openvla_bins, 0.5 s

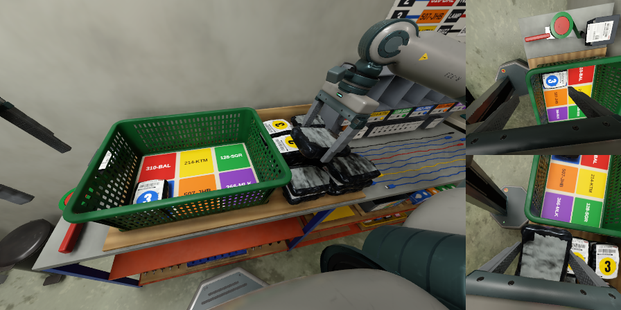R 248 -35 477, -19 71 68, -22 -70 68, 116. L -406 31 334, 27 63 73, -20 -70 68, 128. Base. Head -18 46. Camera 595, 0 -70 -72

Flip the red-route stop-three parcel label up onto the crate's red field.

99 99 113 113 77 178 211 203 87 135 136 158 99 255 128 128 128 128 128
